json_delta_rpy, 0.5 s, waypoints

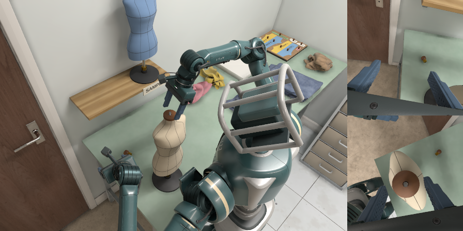R 343 88 506, 7 33 -94, 98 -17 1, 66. L 385 346 358, 73 -10 -67, -12 -99 2, 86. Base. Camera -131 559 1201, 47 -48 -74, -68 -73 4

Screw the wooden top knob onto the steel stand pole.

{"right": {"position": {"x": 4.1, "y": -87.2, "z": 23.7}, "rotation": {"roll": 0.5, "pitch": -3.5, "yaw": -12.0}, "grip": 0.91}, "left": {"position": {"x": 65.5, "y": -59.2, "z": -33.8}, "rotation": {"roll": -1.0, "pitch": 8.8, "yaw": 5.7}, "grip": 0.44}, "base": {"forward": 0.0, "left": -0.1, "turn_left": 0.0}}
